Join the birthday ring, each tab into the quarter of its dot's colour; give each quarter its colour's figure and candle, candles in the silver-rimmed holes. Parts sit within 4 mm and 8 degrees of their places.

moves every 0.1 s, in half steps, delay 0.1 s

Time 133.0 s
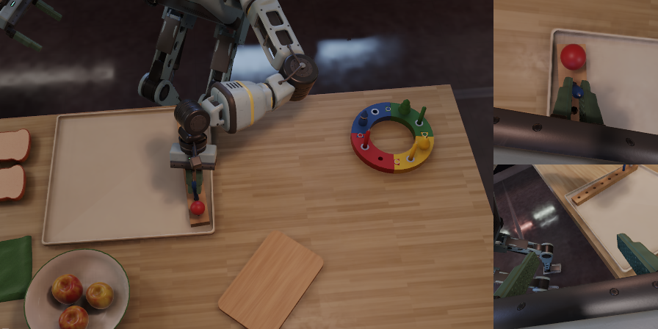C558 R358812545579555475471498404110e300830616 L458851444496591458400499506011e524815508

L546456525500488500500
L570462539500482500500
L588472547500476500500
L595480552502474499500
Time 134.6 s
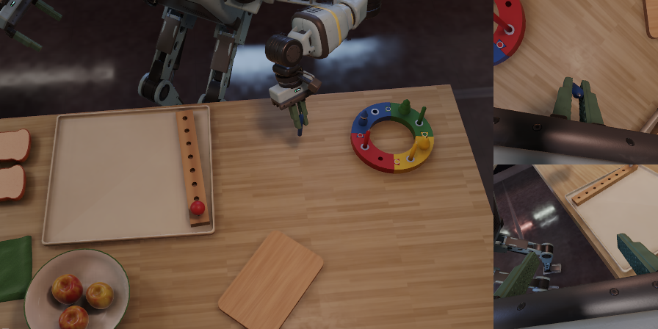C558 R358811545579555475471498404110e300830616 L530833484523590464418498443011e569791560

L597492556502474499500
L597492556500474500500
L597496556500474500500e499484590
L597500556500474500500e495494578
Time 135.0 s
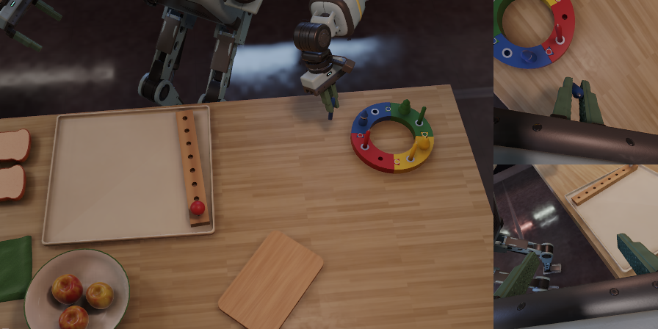C558 R358812545579555475471498404110e300830616 L551831497530590469431498428011e572784581

L597508556500474500500e491496571
L595520555502474499500e491494567
L591534553502476499500e491500553
L574548543500480500500e493506541
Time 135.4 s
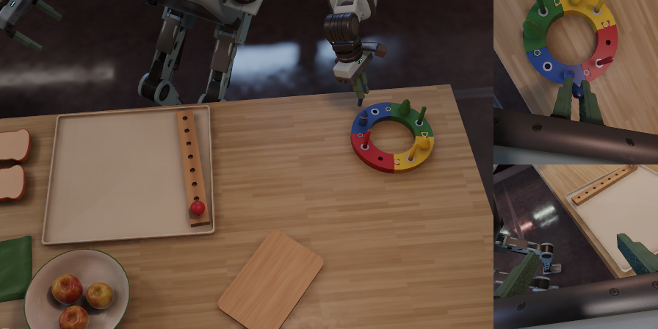C558 R358812545579555475471498404110e300830616 L572834509535591476446498416011e570783596

L551564531500486500500e497512524
L530564518499492498500
L512550505
L501528502
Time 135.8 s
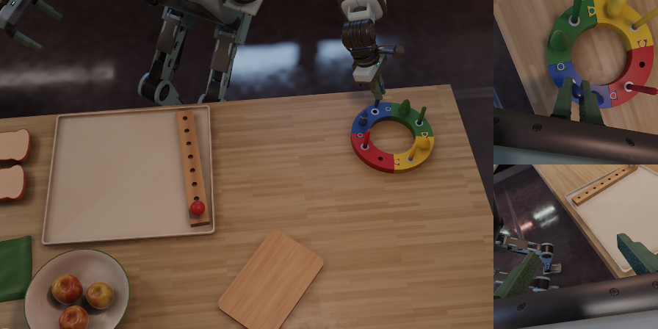C558 R358811545579555475471498404110e300830616 L585846516537591480456498410011e569785602

L498510501
hold
L500500500
hold
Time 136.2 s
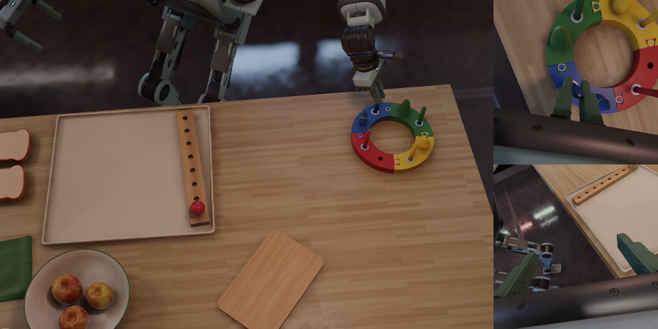C558 R358812545579555475471498404110e300830616 L585850516538590480456498410011e570786602

L499502498
L498504501
L498506501
L498508501
L500512500
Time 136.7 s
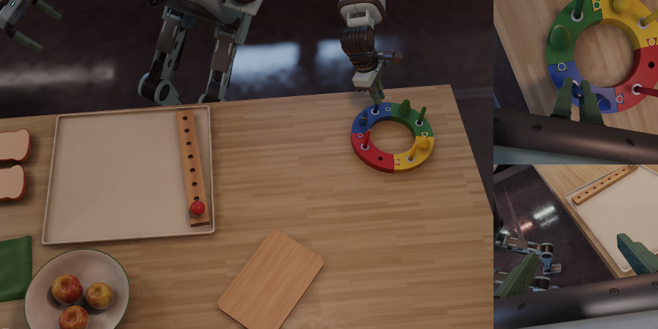C558 R358812545579555475471498404110e300830616 L585850516538590480456498410011e570786602

L500512500
L500510500
L500510500
L500514500
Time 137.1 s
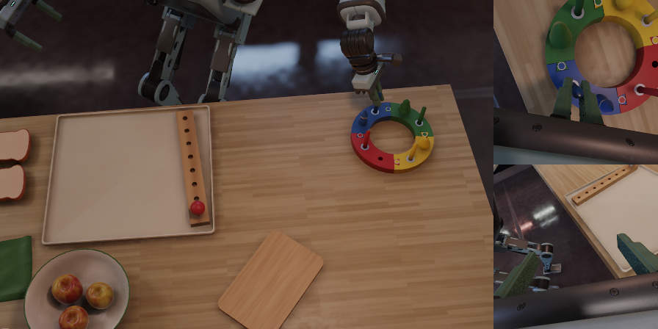C558 R358812545579555475471498404110e300830616 L585853516538590480456498410011e570786601

L500514500
L500514500
L502516499
L502516499
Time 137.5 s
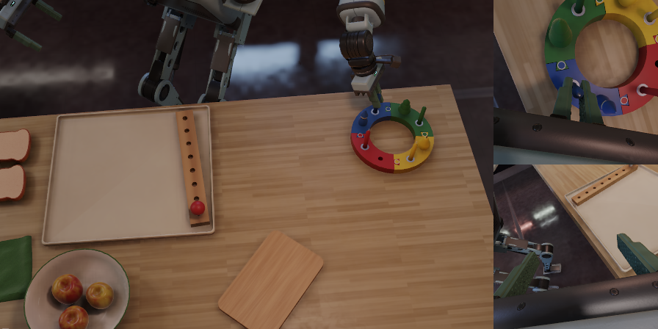C558 R358812545579555475471498404110e300830616 L585855516538590480456498410011e570786601

L500514500
hold
hold
L502510499
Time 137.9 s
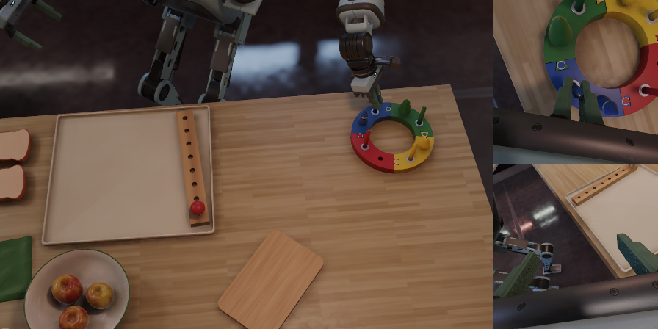C558 R358812545579555475471498404110e300830616 L585856516538590479456498410011e570786601

L502506499e501506497
L502502499501500502514e501508502
L500500500
hold
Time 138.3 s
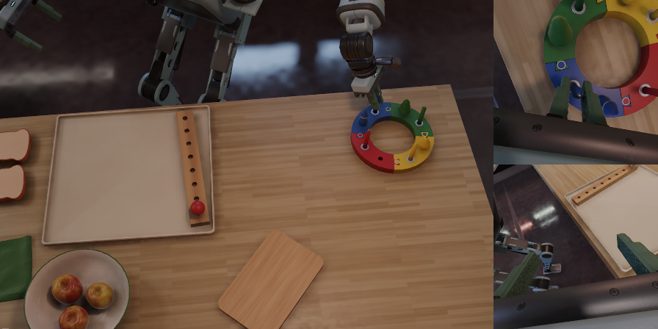C558 R358812545579555475471498404110e300830616 L585856516537591480456498410023e570787601

hold
L500498500
L502486499
L500468500
L496438497
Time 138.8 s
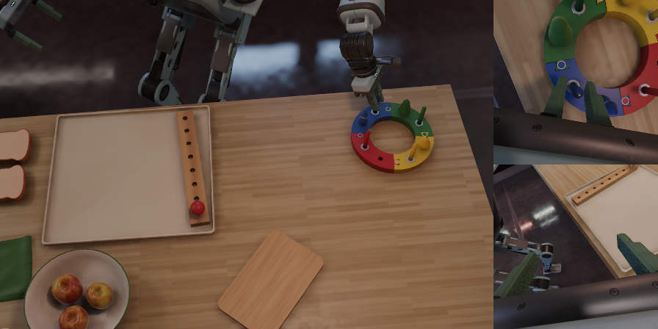C558 R358812545579556475471498404110e300830616 L585855516537591480456498410025e570787601

L489414492500502500500e496484505
L473408481500508500500e499486489
L455414468500512500500e503486476
L433436453501518502500e507490455
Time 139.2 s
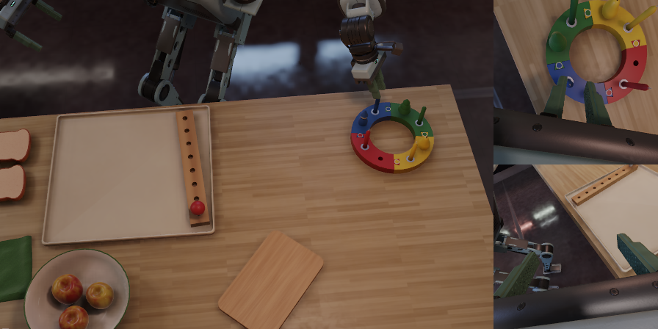C558 R358812545579555475471498404110e300830616 L582838514537590479454498411025e569784602

L416462444501524502500e510498440
L408490437503526501500e511506425
L405506436500526500500e507510418
L404512434500526500500e504514413
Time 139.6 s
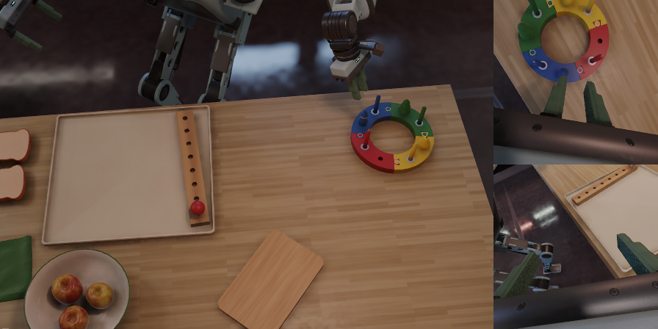C558 R358812545579555475471498404110e300830616 L565829503533591474440499420025e571783589

L404512434501526502500e501518410
L402512435501526502500e494524403
L404512434501526502500e489532401
L405512436500526500500
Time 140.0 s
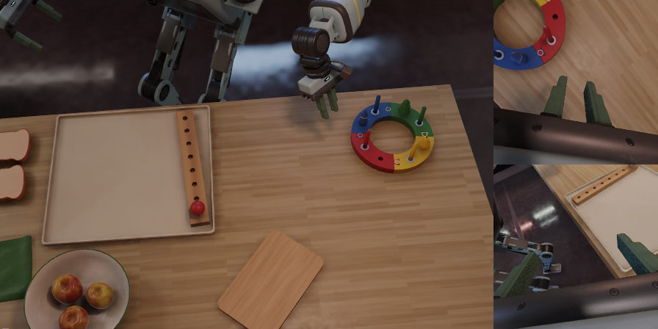C558 R358812545579556475471498404110e300830616 L544831489527591469426499433025e571787570

L405512436500526500526
L404512434501526502500
L404512434501526502500
L403512437500526500500
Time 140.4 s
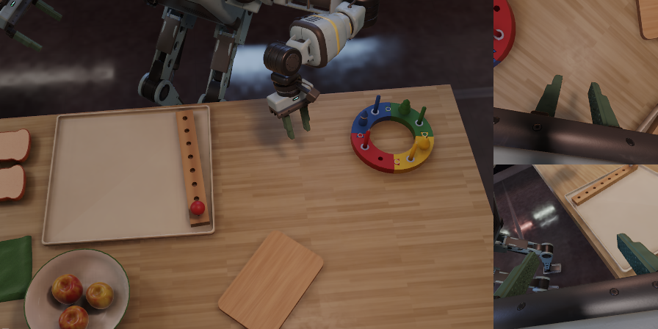C558 R358812545579556475471498404110e300830616 L523834475520592465414499449045e565795548

L403512437500526500500
L403512437500526500500
L402510435501526502500e433534425
L403510437501526502500e426524429
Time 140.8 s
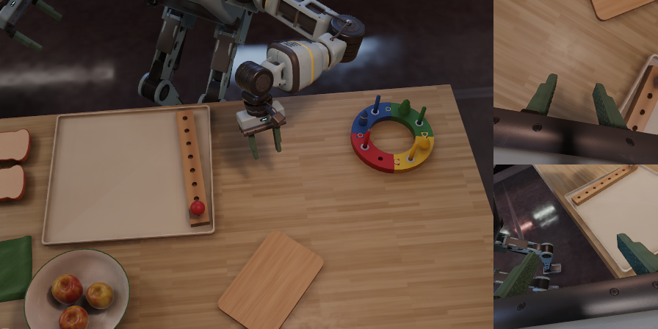C558 R358812545579556475471498404110e300830616 L503836461513592463406500467051e553805528

L403510437500526500500e423522435
L403512437500528500500e419518440
L406514438500526500500
L406516438498526501500
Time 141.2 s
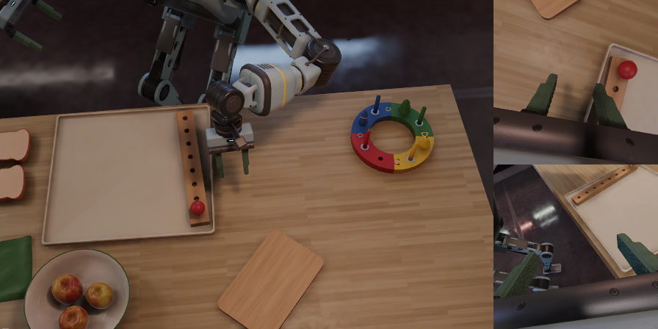C558 R358812545579556475471498404110e300830616 L482839447505593463401499486051e536810514

L411518442498524501500
L432522455500518500500
L455526468500514500500
L479528482
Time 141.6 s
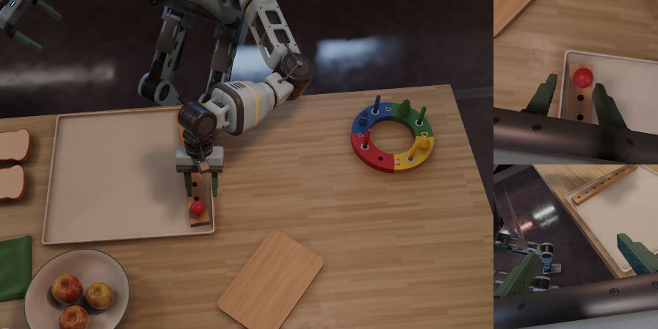C558 R358812545579556475471498404110e300830616 L463843435499593463400500503051e519813505

L493528495
L500516500
L503506501
hold
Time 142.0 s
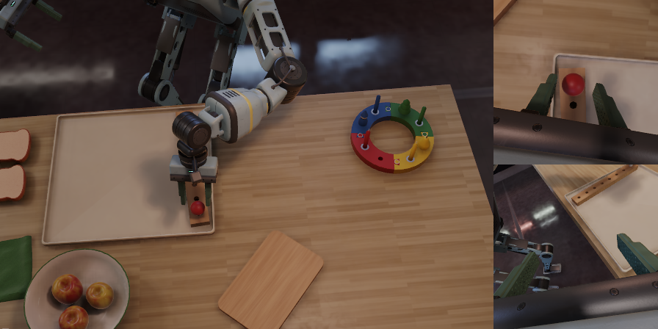C558 R358812545579556475471498404110e300830616 L460848433497593463400499506051e516815505

hold
L500508500
L500520500
L500534500
